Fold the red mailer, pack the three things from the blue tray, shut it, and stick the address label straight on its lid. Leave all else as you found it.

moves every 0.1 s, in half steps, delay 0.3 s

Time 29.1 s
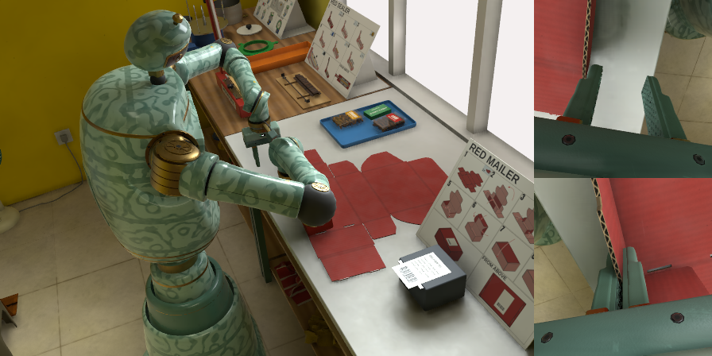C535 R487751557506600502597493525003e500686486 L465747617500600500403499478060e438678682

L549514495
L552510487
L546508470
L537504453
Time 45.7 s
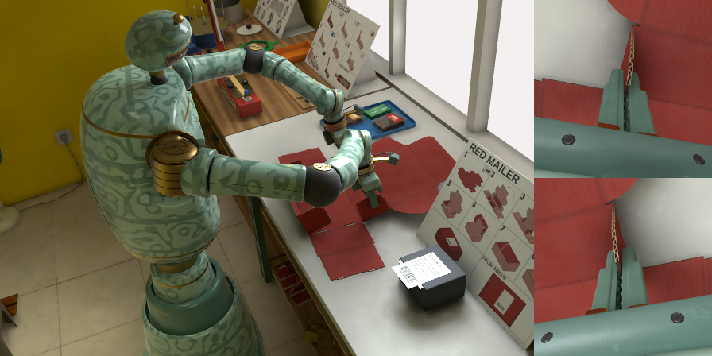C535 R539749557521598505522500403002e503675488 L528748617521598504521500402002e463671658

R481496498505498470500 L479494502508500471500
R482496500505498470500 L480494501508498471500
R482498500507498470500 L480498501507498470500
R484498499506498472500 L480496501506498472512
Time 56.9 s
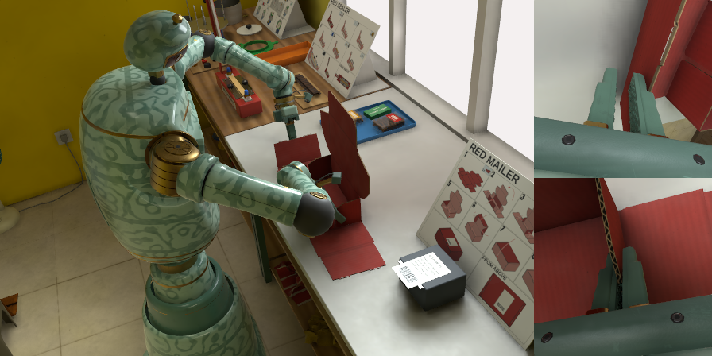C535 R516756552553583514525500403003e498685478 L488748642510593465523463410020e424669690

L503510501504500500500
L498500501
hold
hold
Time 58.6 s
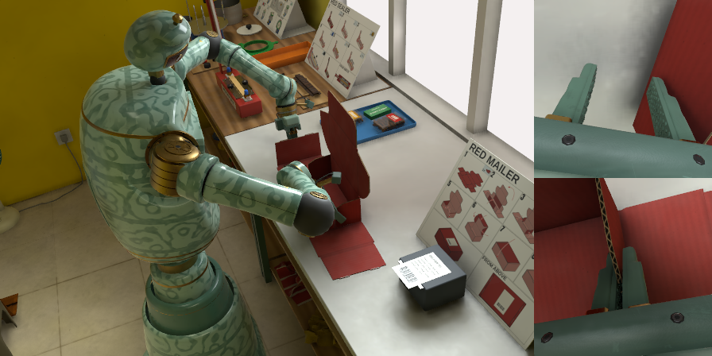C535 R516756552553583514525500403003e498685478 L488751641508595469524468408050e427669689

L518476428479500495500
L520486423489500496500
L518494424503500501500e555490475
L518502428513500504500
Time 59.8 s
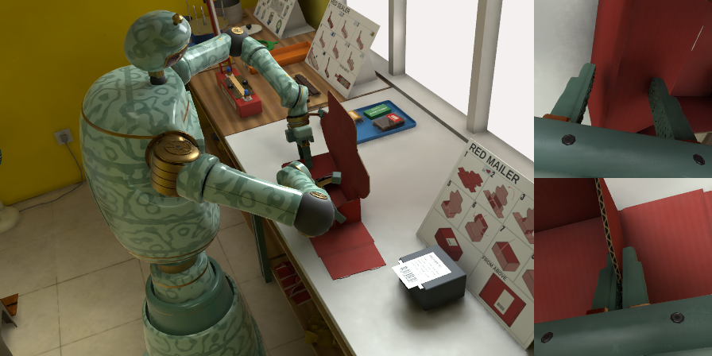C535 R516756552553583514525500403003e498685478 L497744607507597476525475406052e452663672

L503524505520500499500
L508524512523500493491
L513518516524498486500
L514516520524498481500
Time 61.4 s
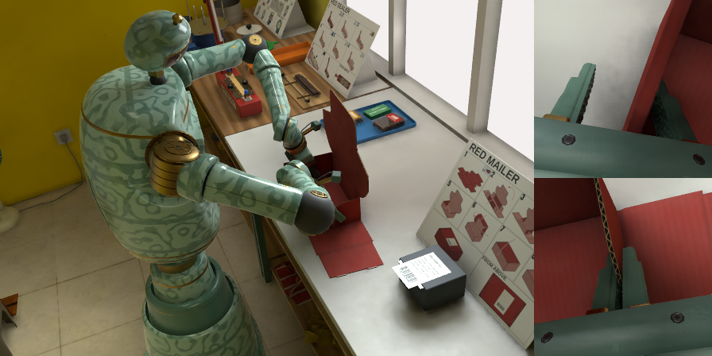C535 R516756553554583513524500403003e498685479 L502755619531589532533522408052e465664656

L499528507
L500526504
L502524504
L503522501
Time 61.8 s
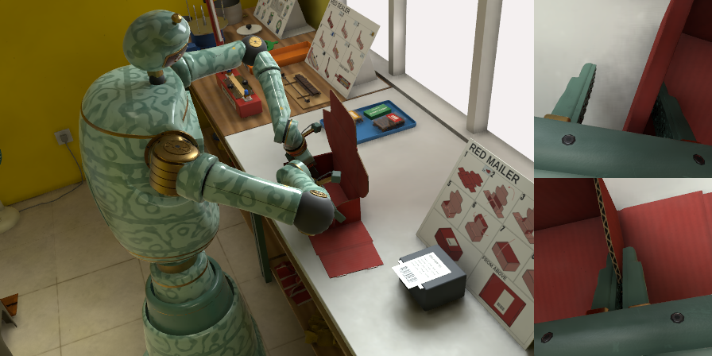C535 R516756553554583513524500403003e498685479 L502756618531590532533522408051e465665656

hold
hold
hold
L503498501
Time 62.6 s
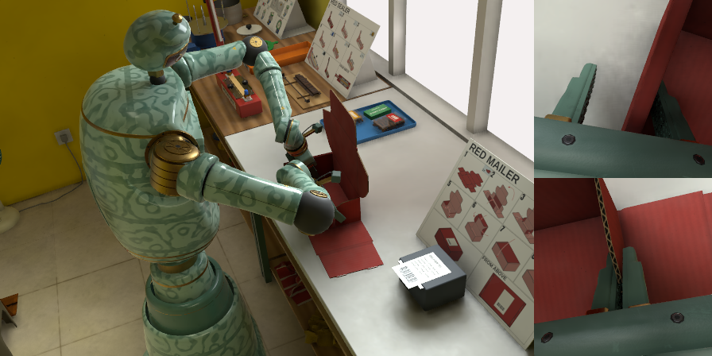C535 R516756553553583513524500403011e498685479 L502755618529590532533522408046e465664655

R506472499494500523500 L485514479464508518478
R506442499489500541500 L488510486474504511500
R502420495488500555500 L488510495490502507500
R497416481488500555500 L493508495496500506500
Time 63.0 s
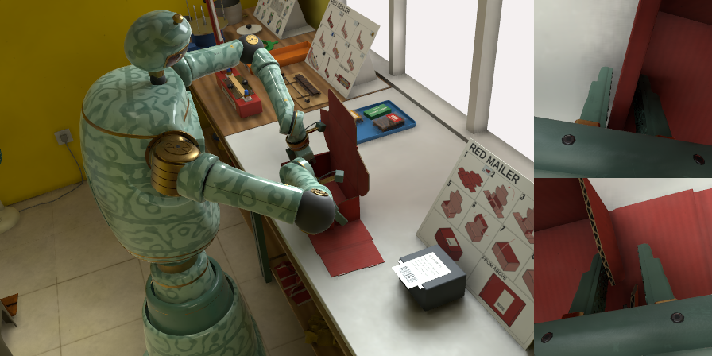C535 R517755553548587512524500403030e498684478 L500756614518598512527507404012e462665661

R493426463490500547470
R495452436494500532500
R500480411496500518500
R506504396496500509500
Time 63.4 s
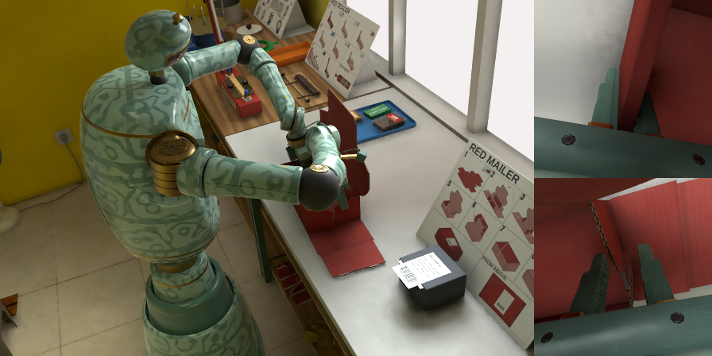C535 R517738550512599503525500403030e502669479 L499757613515599504526500403009e459667665

R512520391
R517534391496500500500
R518542397495500498500
R518550406495500498500
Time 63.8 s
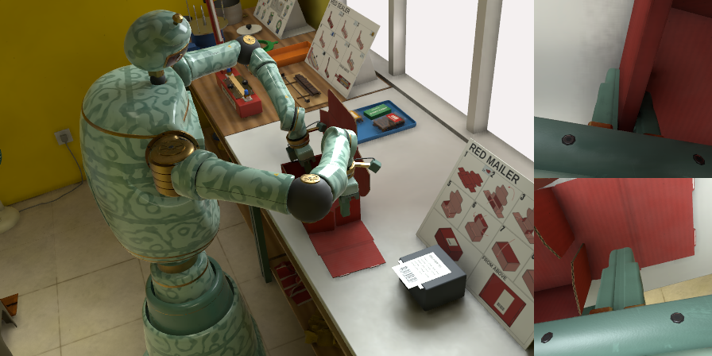C535 R517736530500600500525500403000e497665465 L499757613515599505526501403009e459667664

R516554420495500498500
R512548443496500500500
R507538465496500500500
R504522485
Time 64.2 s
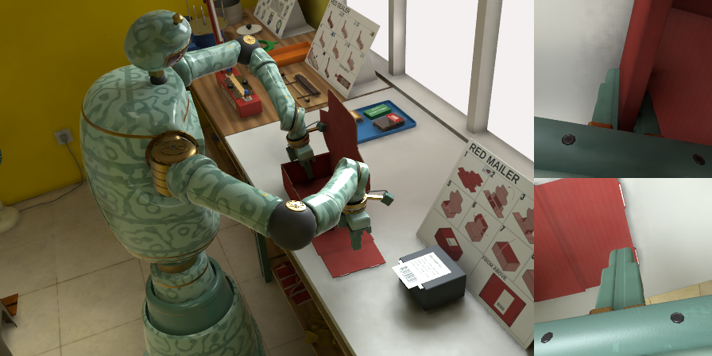C535 R522746508501600497525497403000e488669451 L499757612515599505526501403009e459667664

hold
hold
R498500501
hold
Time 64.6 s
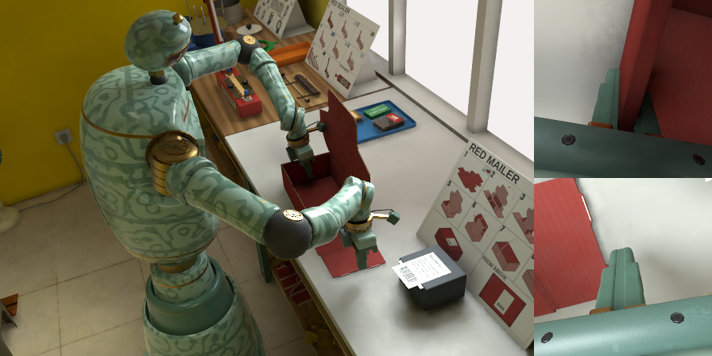C535 R523752502501600495525495403000e485672448 L499757612515599505526501403009e459667664

hold
R500526509
R501550515
R501544511
R500528504
R498518501
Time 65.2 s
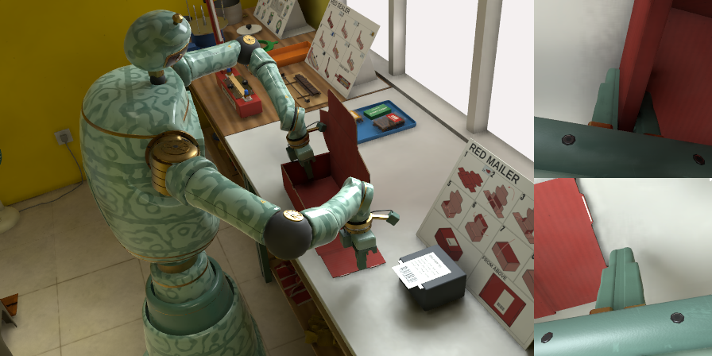C535 R523755503501600495525495403000e486673449 L499757612515599505526501403009e459667664

R500512500
R500508500
R500508500500498500500
hold
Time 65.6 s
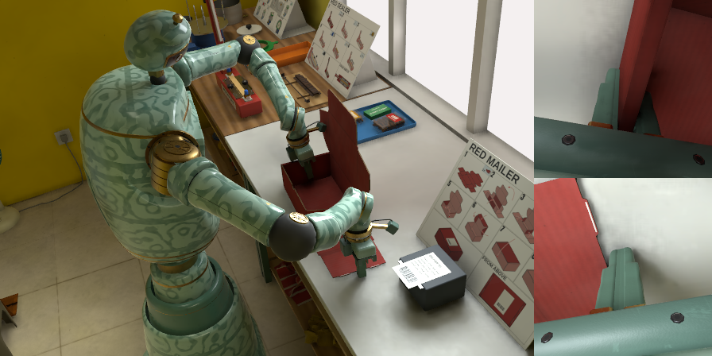C535 R523762504501600495525495403000e487677452 L499757612515599505526501403009e459667664

hold
R497508508
R496508515
R494508523
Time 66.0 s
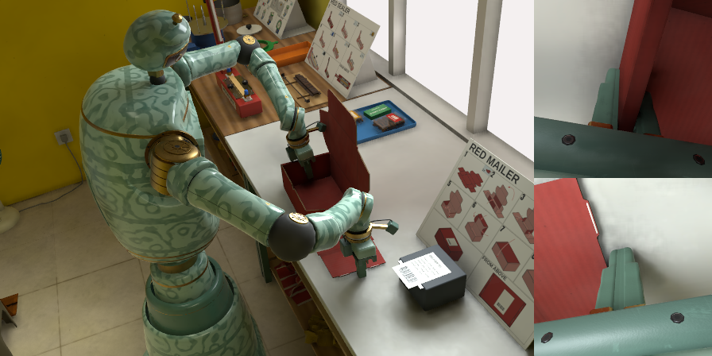C535 R523762504501600495526495404000e487677452 L499757612515599505526501403009e459667664

R493508526
R496504522
R496502518504502500500
R496496518509502500500
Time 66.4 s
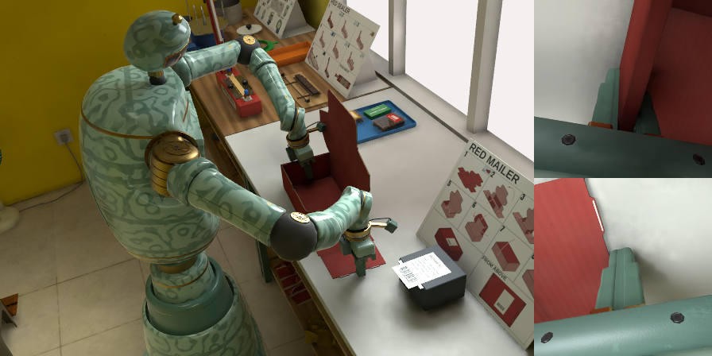C535 R522762506501600493526493404000e488677453 L499757612515599505526501403009e459667664

R496488518513500503500
R497480517515500504500
R495474516517500503500
R495472521518500504500
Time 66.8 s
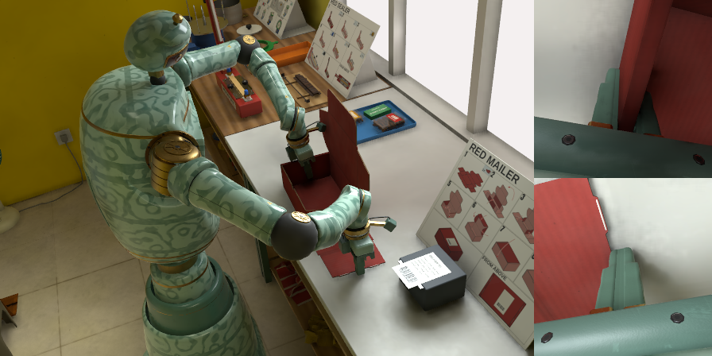C535 R522761507501600496525496403000e487677453 L498757613514599505526501403009e459667665

R494472523521500505500
R493472526528500506500
R493472530533500508500
R490474534529498508500
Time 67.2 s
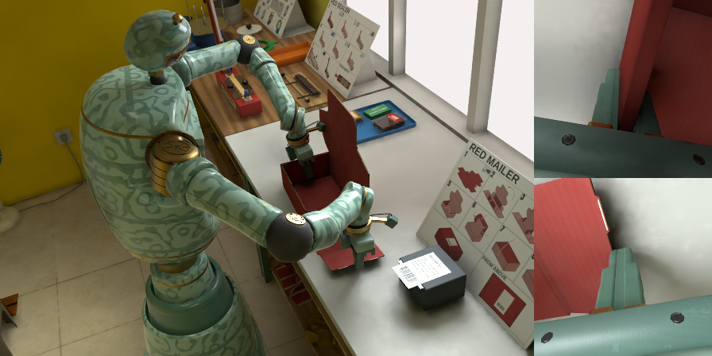C535 R522757508498600505525506403000e486675450 L498757613514599506526502403009e459667665

R490476538523500506500
R489482541522500504500
R488486544522500504500
R488490547521500505500e504500504
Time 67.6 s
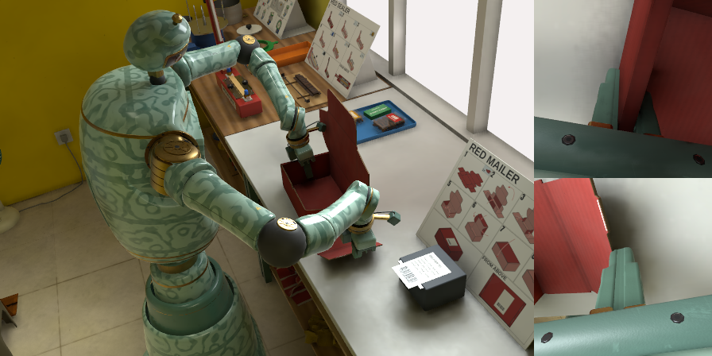C535 R521750512494597524525524406000e482674446 L498757613514599506526502403009e459667665

R492492538513500504514
R496514522502500499500
R499540507489502496511
R500552500485500496500
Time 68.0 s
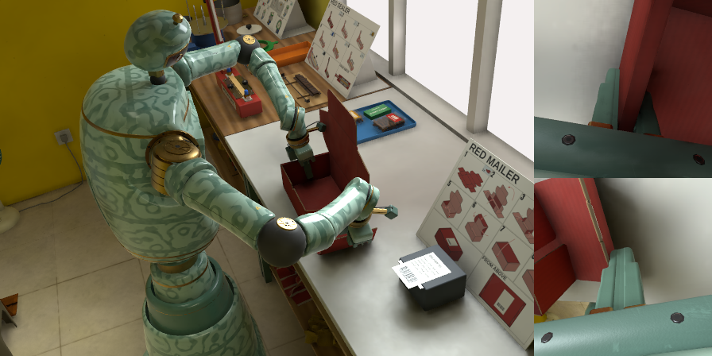C535 R519746520490592537524538411000e482674445 L498757613514599505526501403009e459667665

R499550498485500496500
R500532500489500496500
hold
hold
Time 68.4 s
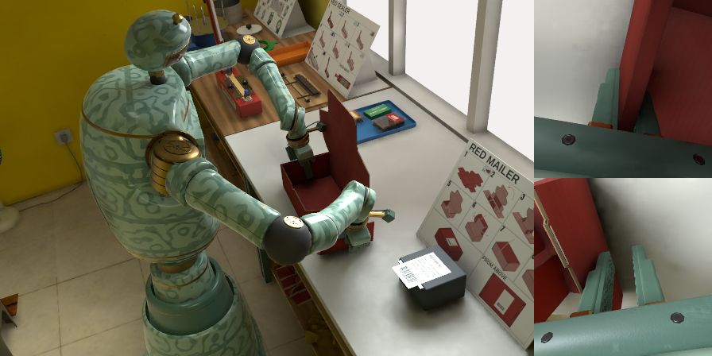C535 R518756522492595529524530408020e485677450 L498757613514599505526501403009e459667664

hold
hold
R499480503503500501515
R496460511508500503530
R495452525515500504500
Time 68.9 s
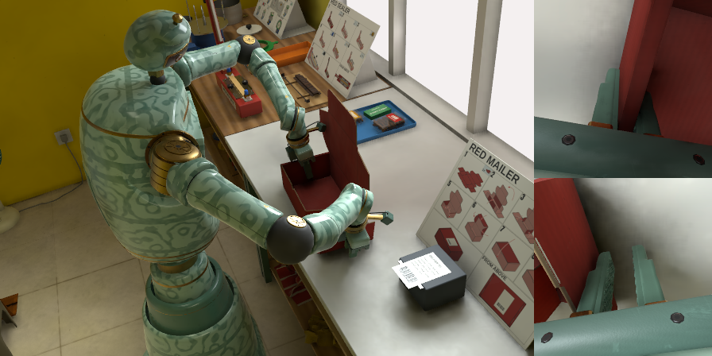C535 R518757522493596527525528407020e486678451 L498757613514599505526501403009e459667664

R489454541523500506506
R486458556528500506500
R484466566526500507500
R481476574519500506500
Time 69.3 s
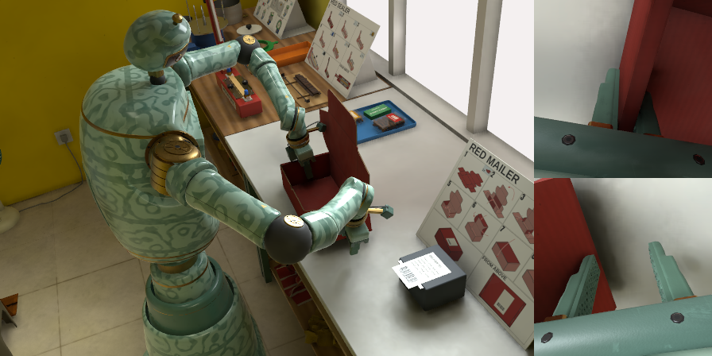C535 R518750524491594533524534409049e485676449 L498757613514599505526501403009e459667664

R481486579511500504500
R481496579499500498500
R483504573487500496500e544494561
R486510565477500494500
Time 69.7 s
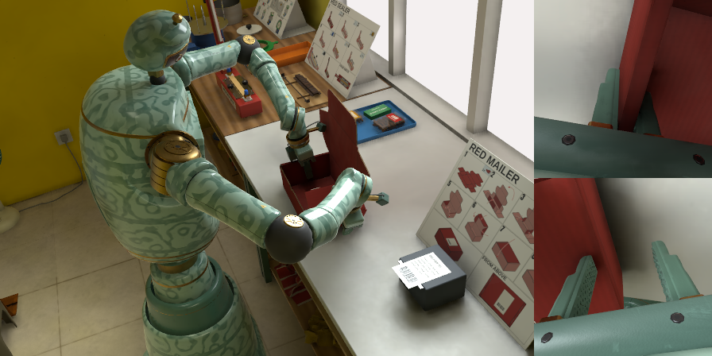C535 R513742540487586550522551417055e487677452 L498757613514599505526501403009e459667664

R486510556472500494500
R492514533470500493500
R498516510471500492497
R502518499479500493500
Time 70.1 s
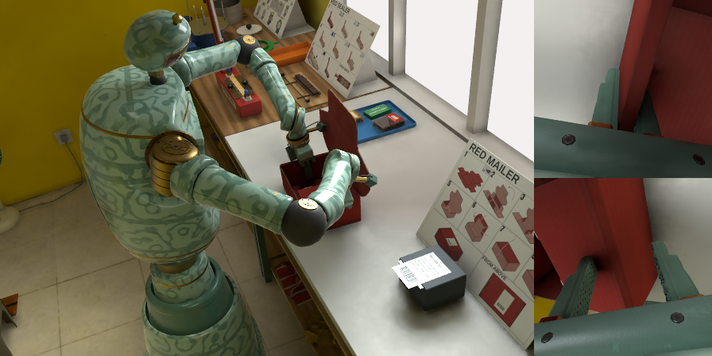C535 R510742554490591540523541412055e497675467 L498757613514599505526501403009e459667664

R501522497484500495496
R501524497485500496500
R502524495482502496496
R505520497484502490500
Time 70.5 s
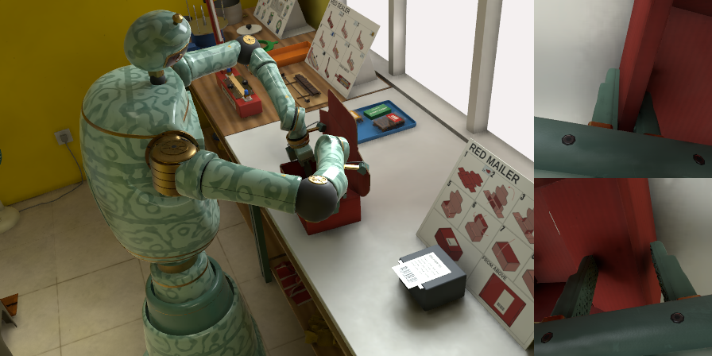C535 R509745557495597522525523406048e501673476 L498757613514599505526501403009e459667664

R511520499486500485492
R517518494487500478500
R524516490487502471500
R526512485487504469500
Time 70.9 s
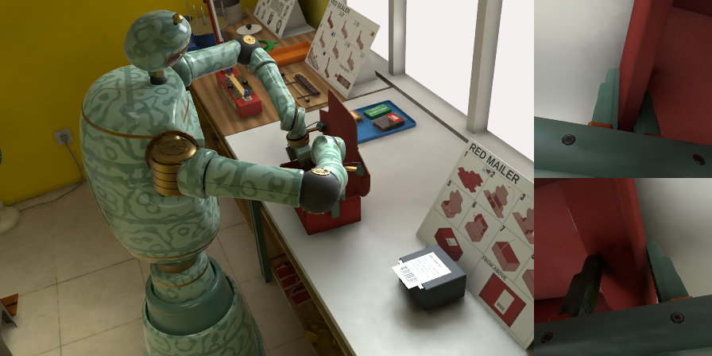C535 R510750556500599510525510404037e502672483 L498757613514599505526501403009e459667664

R525508483486506467506
R525508478484506468500
R523506475481508471511
R521504474483508475500
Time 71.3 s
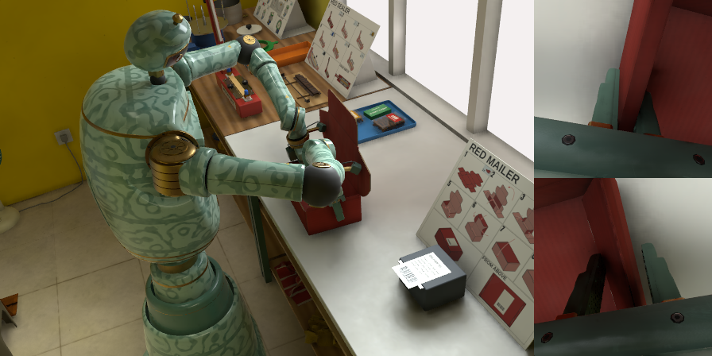C535 R514753554522598500524495403037e503672487 L498757612514599505527501404009e459667664

R517504476486506480500
R512508480490504489500
R509514487
R506520490
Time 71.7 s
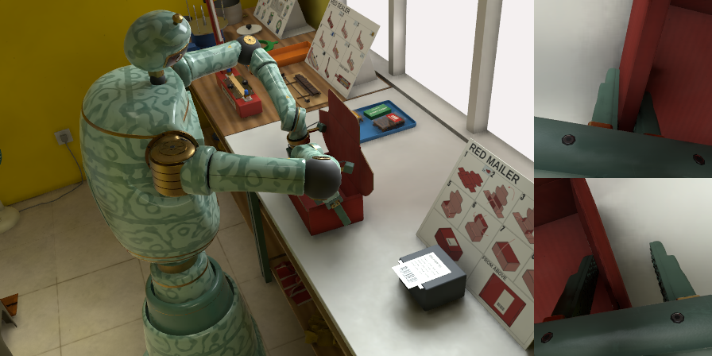C535 R518754550540591489517480404052e504672492 L499757612514599505528501404009e460667664

R504522491496504500500
R504522491
R504524494
R504526496
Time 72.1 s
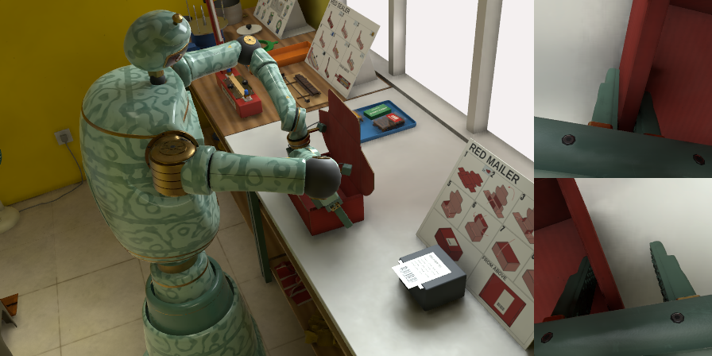C535 R519756549543589487516478404051e504673492 L499757612514599505527501404009e460667664

R504522498
R503520501
R504520503
hold
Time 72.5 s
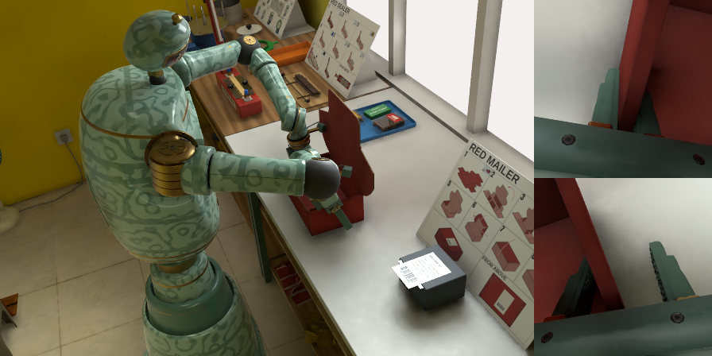C535 R519757549543589487516478404051e503674493 L499757612514599505527501404009e460667663

R503518501
hold
hold
L501502502500500500500
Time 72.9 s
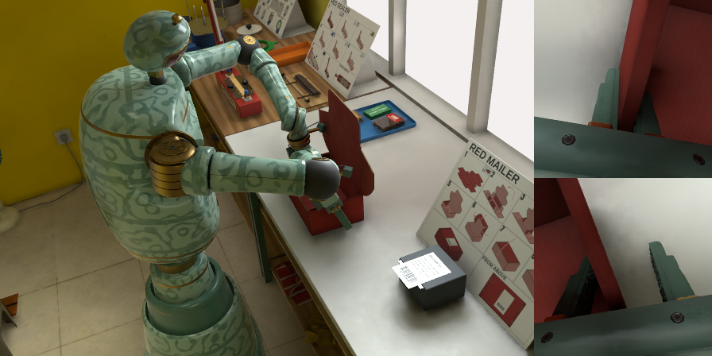C535 R519758549541590486516478404050e503674493 L499757612514599505527501404009e460667664

hold
hold
hold
L501500502500500500500
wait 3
L501500502500500500500
hold
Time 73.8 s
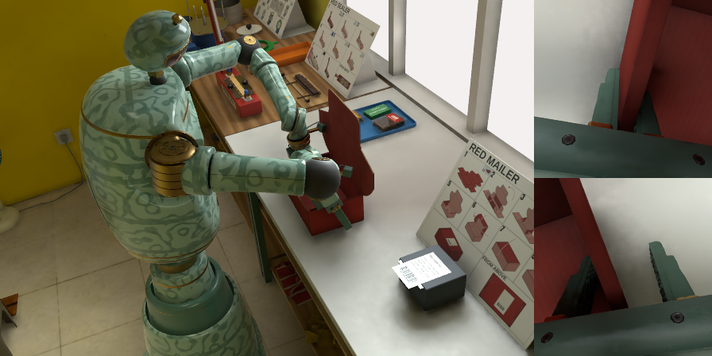C535 R519758550541590486516478404050e504674494 L499757612513599506529501404009e460667663

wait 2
R513492507497498495500 L501500502500500500527
R516470514499492498490 L500498500500502500531
R500458513503492514500 L496478500499506503500
R476454505509494531500 L488452499499502507500
R462438504514494545500 L484422499499496512500
R458422501514494551504 L485402501500494513504
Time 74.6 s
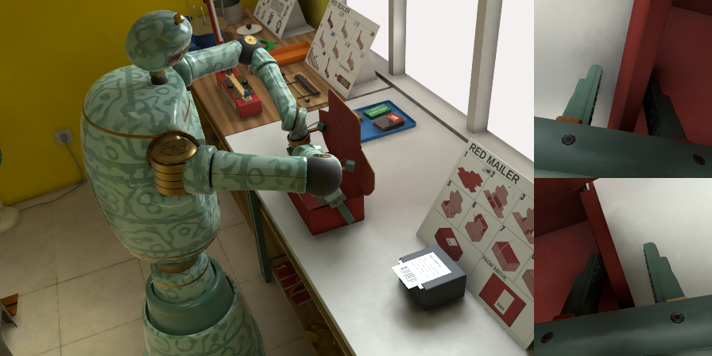C535 R520752552538592488522479405040e504671493 L498755612513599505527501404040e459666664

R461414488512496541500 L483408515497494513500
R462416470507500528512 L481430538495492507539
R455436442504502516500 L480464571497486499500
R449458416502504508500 L478494598505482493500
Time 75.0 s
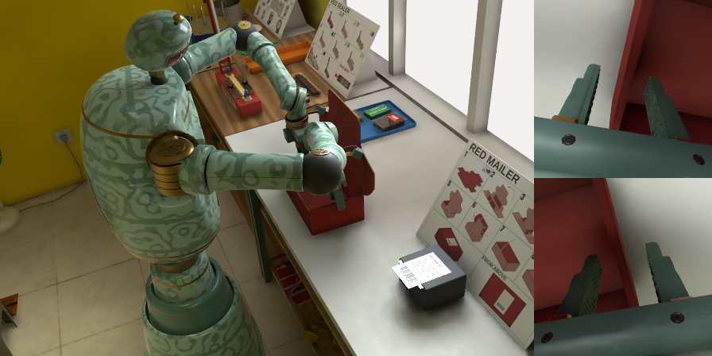C535 R513739552510600497529495404044e503664485 L496738613505600504530503405044e458656666

R443470401501506502500 L480510611508480489500
R443474401499506503500 L480514615509478487500
R452480417499506503500 L479516618509478487500
R464484437 L480516620509478487500
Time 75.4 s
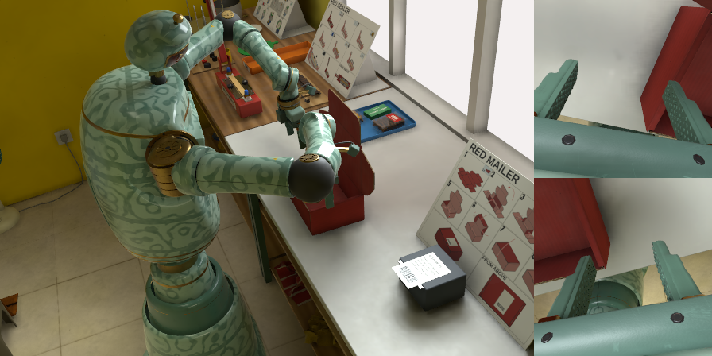C535 R502725534501600501527500404056e496655463 L490732633508599506542502409083e441651680

R480492465 L478516621512478487500
R492498488 L477516619512478487500
L480514620511478486500
L480514620511478486500
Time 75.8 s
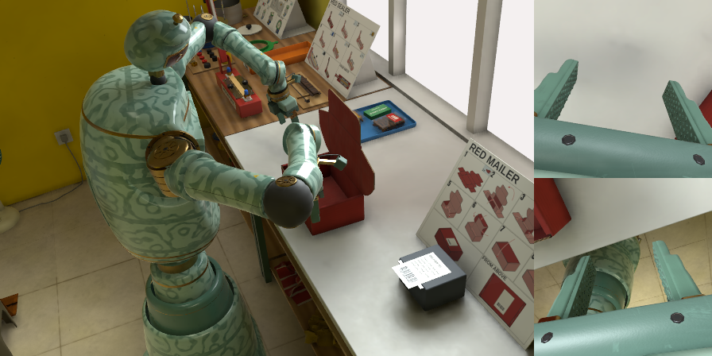C535 R495722521501600501524501403056e487654450 L486735656516598513555502417083e426654689

L478514616511478486500
L478512612509478487500
L482510594508482489500
L488508566507488492500
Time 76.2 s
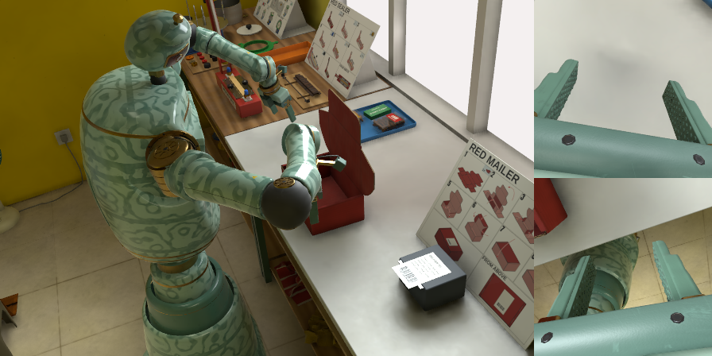C535 R495722520500600500525500403056e486654449 L480739685523594525570501429083e404661695

L495502534
L496500511
hold
hold
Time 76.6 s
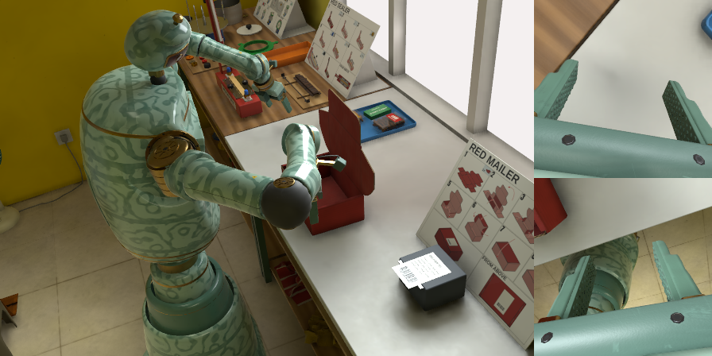C535 R495722520500600500525500403056e486654449 L477741700526592531576500436083e397662695

hold
hold
L501498497
hold
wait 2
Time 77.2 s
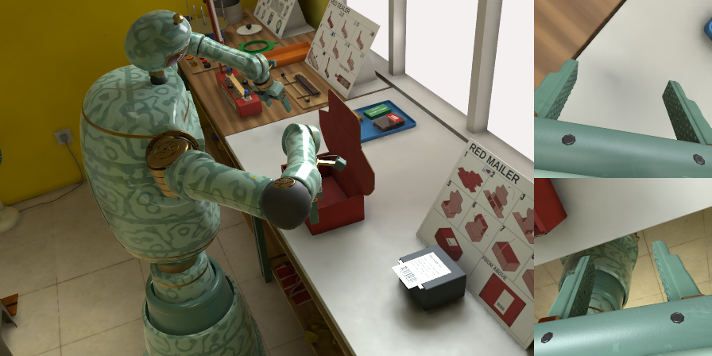C535 R495722520500600500525500403056e486654449 L477741700526591531576500436083e397662695

B500502496
B499510486
B498520472
B497529458
B497536447
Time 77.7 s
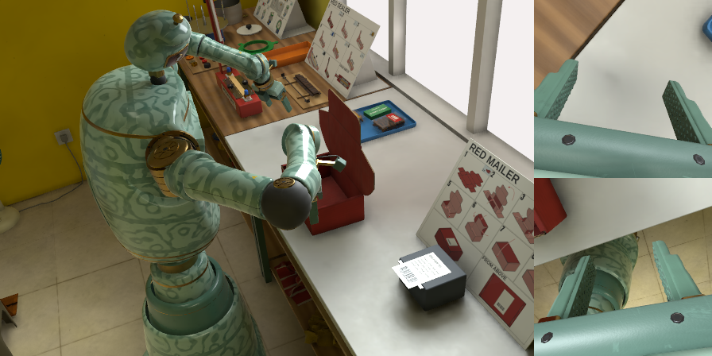C535 R494722520500600500524500403056e484654449 L478740700527591531576500435083e399662697

B497542438
B497545433
B497546433
B497544436
